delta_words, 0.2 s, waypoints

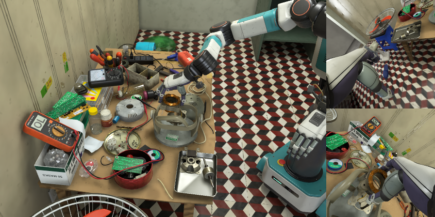R 33 808 1007, -10 99 1, -99 -10 13, 73, tips 15 0 123, 24 88 123, 7 87 123, -8 29 65, -17 31 57. L 469 788 746, 1 100 1, 78 -2 62, 93, tips 15 10 122, 21 -103 119, 4 -105 123, -13 -106 119, -28 -102 98. Camera 976, 0 64 76, 100 0 0

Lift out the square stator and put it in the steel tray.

R up 14 near 1 tipright 3 close 15t503554485i497468497m499472494r500500498l501500501 L right 0
